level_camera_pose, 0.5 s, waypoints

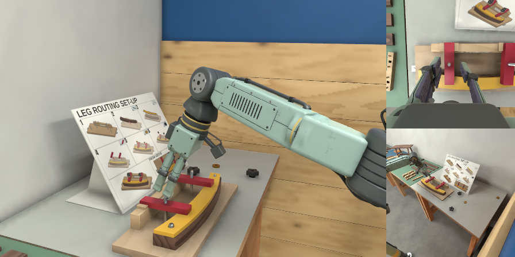R -48 304 735, -35 93 13, 36 0 93, 43. Base. Camera 424, 1 23 97, 100 -2 0
R488576434465593513536500593043 B500500500

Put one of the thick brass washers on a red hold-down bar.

R495569457462591517546502589046
